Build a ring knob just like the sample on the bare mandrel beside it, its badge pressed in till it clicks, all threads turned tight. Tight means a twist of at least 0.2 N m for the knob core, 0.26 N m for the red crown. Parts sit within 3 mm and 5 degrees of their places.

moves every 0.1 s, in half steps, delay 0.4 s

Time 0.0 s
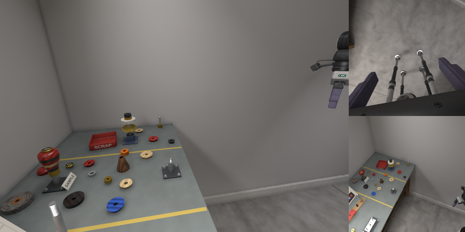C520 R657550402500600501569500572110e735535419

hold
R500496500
R500486500e500486500
R500470500e500470500
R500458500e500458500
R500448500e498454500
R500450500e498454500
R500454500e498456500
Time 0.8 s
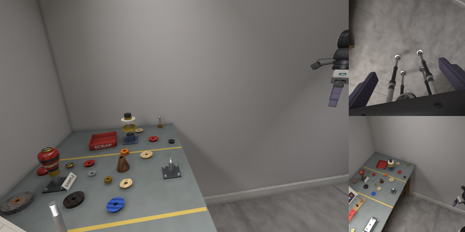C520 R657548402500600501569500572110e735534419

R500460500e500458500
R500458500e500458500
R500460500e500458500
R500458500e500458500
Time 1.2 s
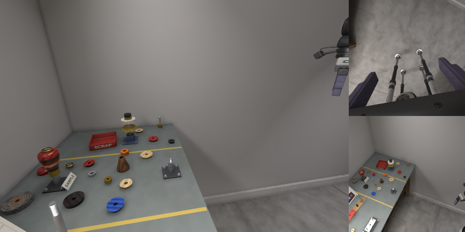C520 R657537402500600501569500572110e735525419

R500458500e500458500
R500458500e500458500
R500460500e500458500
R500466500e502462500
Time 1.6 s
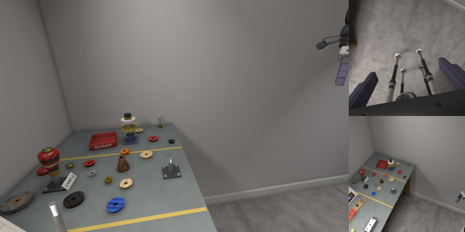C520 R657528402500600501569500572110e735515419

R500478500e504472501
Re504486501
hold
hold
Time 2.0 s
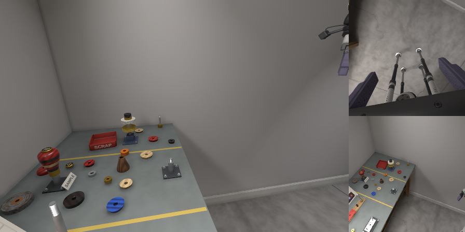C520 R657519402500600501569500572110e735506419

hold
hold
hold
B505501502
B514502504
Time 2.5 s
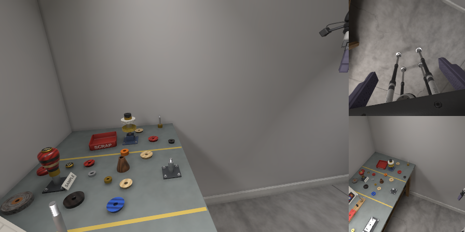C520 R657518402500600501569500572110e735503419

B523503506
B531504508
B538505511
B545507513
B552508514
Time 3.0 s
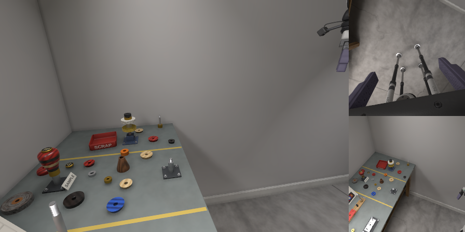C520 R652518404500600501568500573110e730503422

B558508516
B562509517
B565510518
B568510519
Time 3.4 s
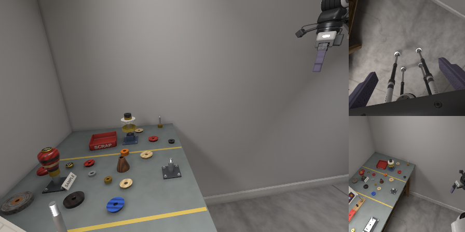C520 R637518411500600501566500575110e717503430

B570511520
B571511520
B571511520
B569510519
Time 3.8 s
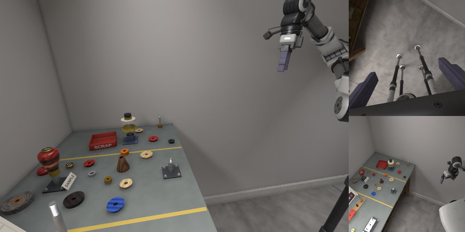C520 R609518421500600501562500579110e689503444

B567510519
B563509518
B559509517
B553508515
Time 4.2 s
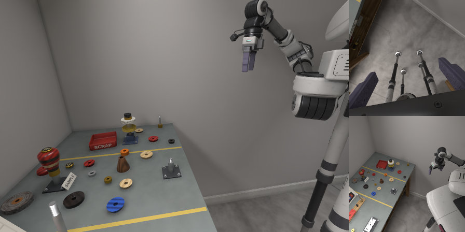C520 R577518431500600501557500582110e656503458

B547507513
B540505511
B533504509
B525504507
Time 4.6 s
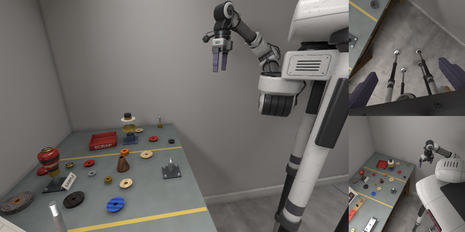C520 R549518438500600500553500585110e625503470

B516503505
B508501502
hold
hold
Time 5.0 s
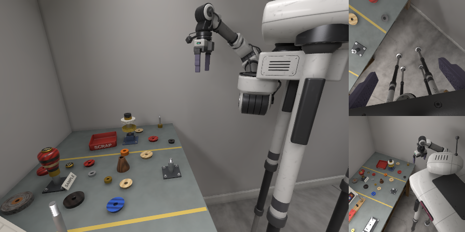C520 R531518442500600500550500587110e605503476

hold
hold
hold
hold
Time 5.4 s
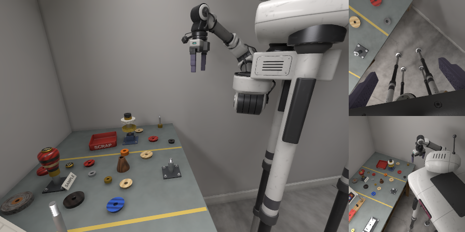C520 R528518443500600500550500587110e600503478

R488512510500504500460
R474528522500508500460
R458546536500512500460
R446558546500516500460e484518514
R442566552500518500460e482518513
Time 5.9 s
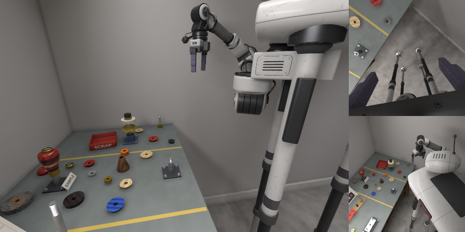C520 R528518443500600501550500587110e600503478

R439570555500520500467e478520515
R435570557500520502500e471522516
R435570557500520502500
R435570557500520502500
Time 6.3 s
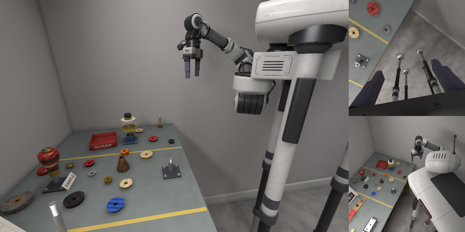C520 R520527450500600500557500582078e597506480

R437570555500520500500
R437572555502520500500
R435572557502520502500
R435570557500520502500
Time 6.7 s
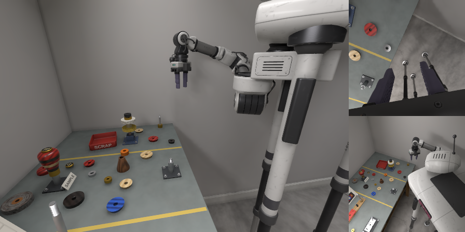C520 R507541461500600500568500573045e591510484

R437570557500520500500
R437570557502520500500
R437572555502520502500
R444572548500518502500
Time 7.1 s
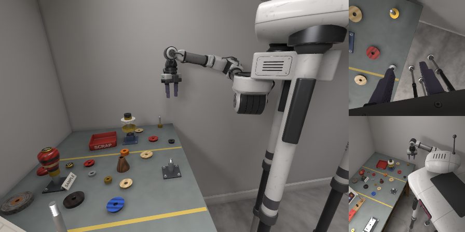C520 R494557473500600500578500563045e582516487

R454570539500516500500
R470556526
R484540514502504502500
R495520505
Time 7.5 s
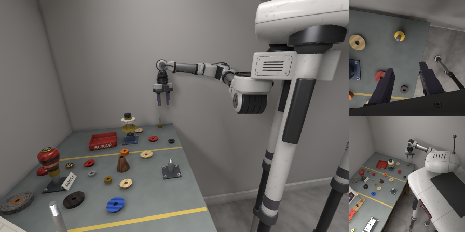C520 R481572485500600500586500551045e571523489

hold
R500500500500500500500
hold
R500502500
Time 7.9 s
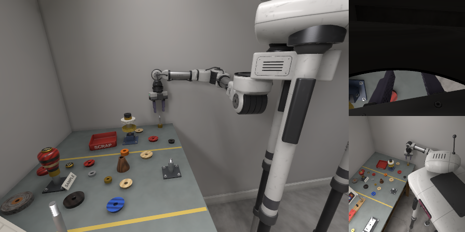C520 R474584491500600500590500544045e565530490

R500516498
R502536498502500500500
R502560500
R500576500
R500578500
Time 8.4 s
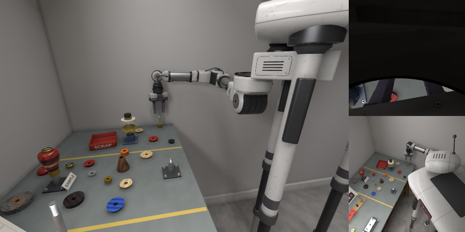C520 R474585491500600500590500544045e565530490

R500570500
R500550502
R500532500
R500514500
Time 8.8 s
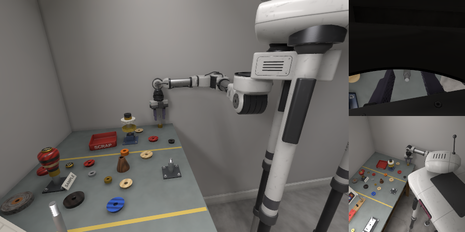C520 R474599491500600501590500544045e565535491

R500504500
hold
R500500500500500500473
hold
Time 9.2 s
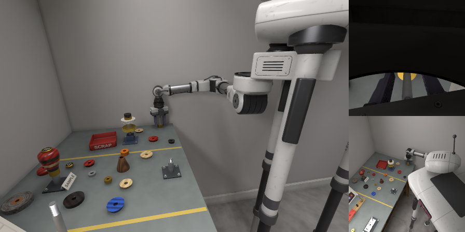C520 R474608491500600501590500544045e565541491

hold
hold
hold
hold
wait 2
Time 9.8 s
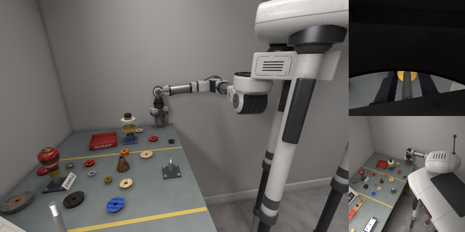C520 R474608491500600501590500544031e565541491

R500480500
R500456500
R500426498
R503406490500496500500
R507402469500484500500
R510414445500472500500
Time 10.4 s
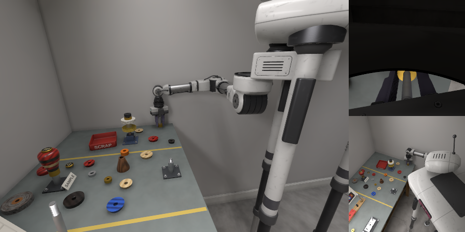C520 R474606491500600501590500544031e565540491

R514440421500458498500
R516464405500448498500
R518484396500444500500
R521492392498442500500
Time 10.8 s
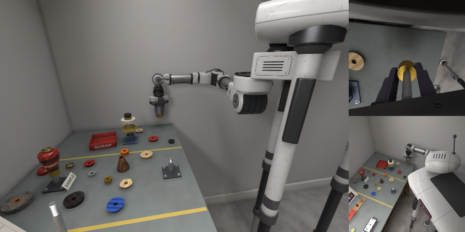C520 R475587487499600501586500551031e566531490

R521496392498442500500
R519498392498442498500
R519498390498442498500
R521498390500442500500
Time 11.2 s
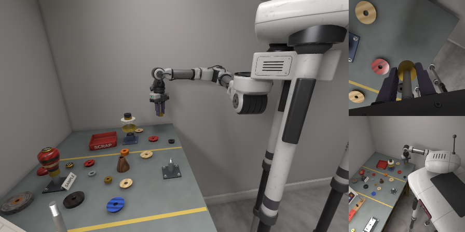C520 R479580463500600501557499582031e566526490

R521496392500442500500
R518496394498442500500
R519498392498442500500
R519498392498442500500
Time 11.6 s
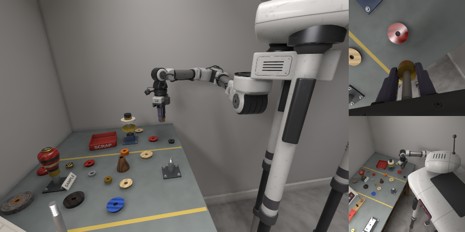C520 R483580440500600501517499599031e560527489

R521496392500442500500
R521496392500442500500
R519496392500442498500
R519496392498444498500
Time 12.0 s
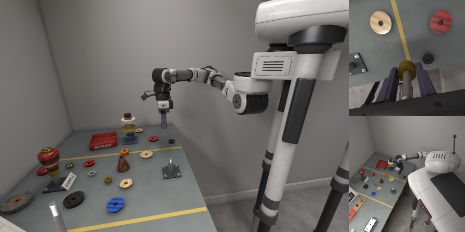C520 R487579419500600501479499598031e550527487

R518498397498446500500
R516500409498452500500
R512508435500466500500
R506514462500480500500
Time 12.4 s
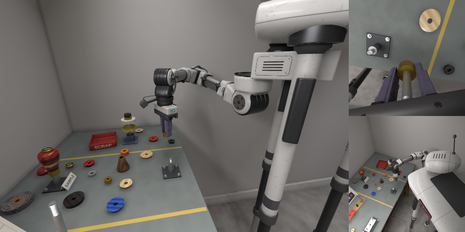C520 R491578396500600501440499580031e532526479

R502510484
R501504496498498500500
hold
hold
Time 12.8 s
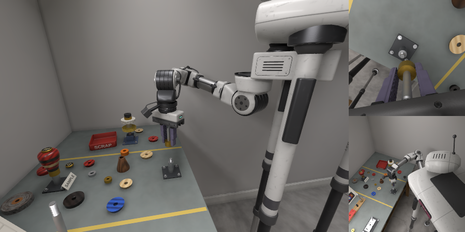C520 R494579379500600501418499558031e516525468

R502518500
R504540499
R504550499500500502500
R504550499
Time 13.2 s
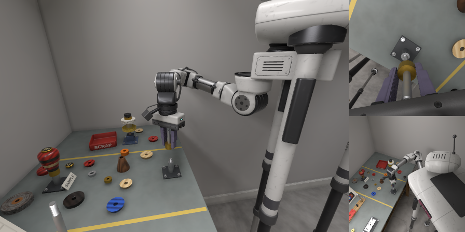C520 R494580378500600500417500556031e514526467

R502538500
R500524500
R500516500
R500516500
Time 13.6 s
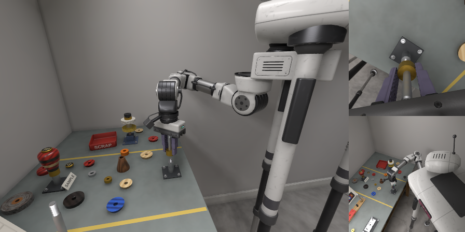C520 R495589378500600500417499556031e514530467

R500510500
hold
hold
R498502502500528500500
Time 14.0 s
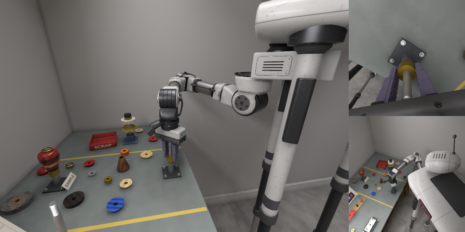C520 R495594378499600500417500556031e513533467

R498502502500558500500
R498502502500586500500
R498502502500604500500
R498502502500612500500
R498502502500614500500
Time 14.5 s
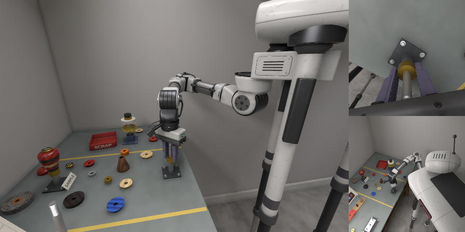C520 R495595378499600500421500562031e513533467

R498502502500616500500
R498502502500616500500
R500502502502614500500
R500502502502614500500
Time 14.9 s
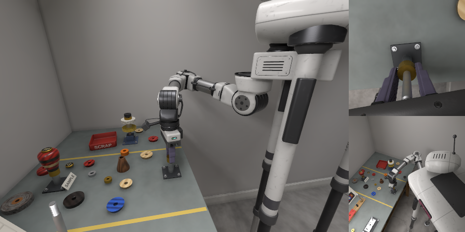C520 R495595378500600500480500598031e514529467

R500502502500614500500
R500502502500614500500e503484496
R500502502502614500500
R500502502502614500500
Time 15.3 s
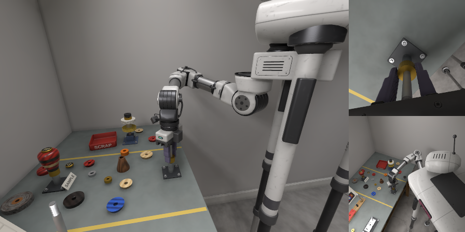C520 R495595378500600500567500574031e514523466

R500502500500612500500
R500502500500612500500
R500502500502614500500
R500502500502614500500e497508504
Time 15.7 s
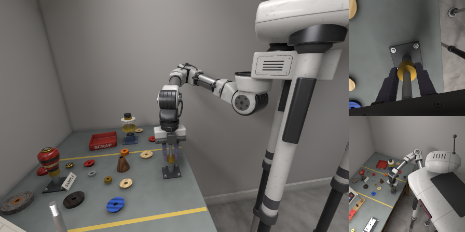C520 R496595378500600500599500510031e515520465

R500502500500612500500e497520506
R500502500500612502500
R500502500502614502500e501480492
R500502500502614500500e496510501
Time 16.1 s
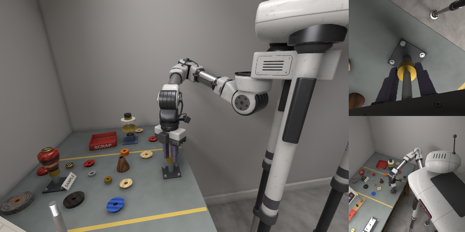C520 R496595378500600500575500434031e516514464

R500502500500612500500e495516503
R500502500500612500500
R498502500500614500500
R498502500500610500500
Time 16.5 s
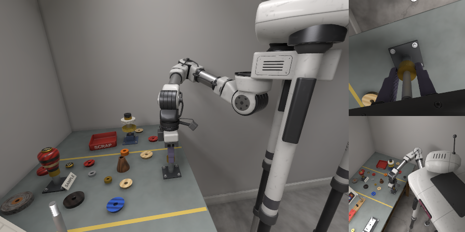C520 R496595378499600500501500400031e516515464

R498502500500594500500e501488494
R498502500500574500500e495522505
R498502500500542500500e493532507
hold
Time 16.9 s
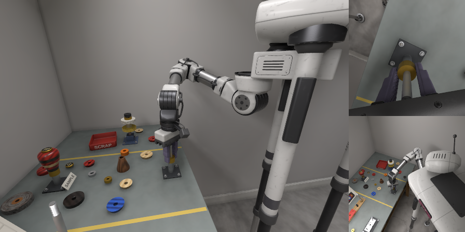C520 R496595378499600500427500432031e516514464

R498502500500502500500
hold
R500500500
hold
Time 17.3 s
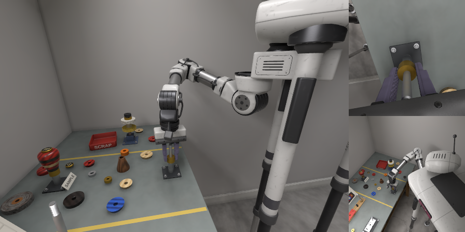C520 R496595378500600500402500479031e515516464

hold
hold
R500500500500500500510
R500500500500500500508
hold
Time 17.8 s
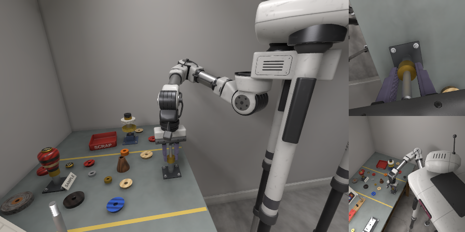C520 R496595378500600500402500480031e515516464

hold
R500500500500498500500
R500502500500474500500
R500502500500444500500
R500502500500418500500
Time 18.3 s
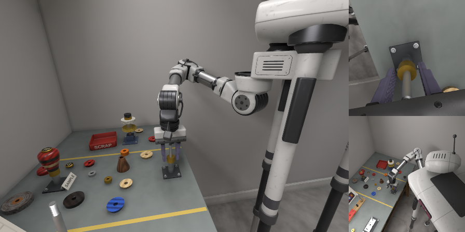C520 R496595378500600500402500480040e515516464

R500500500500402500500
R500500500500396500500
R500500500500394500500
R500500500500392500500
